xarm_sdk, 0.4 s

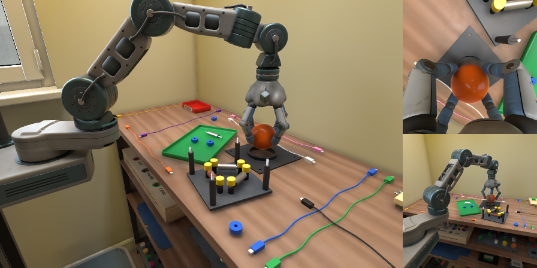R 596 -341 68, 0 0 -100, 8 100 0, 70, tips 0 -45 157, 45 0 157, 0 44 157, -44 0 157. Base. Camera 95 -787 345, 50 78 -38, 83 -55 -3
arm.set_servo_cartesian([596.0, -340.9, 68.4, 180.0, 0.0, 175.6])
arm.set_gripper_position(373)
arm.move_thumb(0.0, -44.9, 156.7)
arm.move_index(45.3, 0.0, 157.3)
arm.move_middle(0.0, 44.4, 157.2)
arm.move_ring(-44.1, 0.0, 157.0)
base.move(0.0, 0.0, 0.0)

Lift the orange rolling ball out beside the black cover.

arm.set_servo_cartesian([596.3, -340.7, 48.7, 180.0, 0.0, 175.6])
arm.set_gripper_position(295)
arm.move_thumb(0.0, -31.4, 153.4)
arm.move_index(23.7, 0.0, 151.7)
arm.move_middle(0.0, 23.9, 151.6)
arm.move_ring(-25.1, 0.0, 151.0)
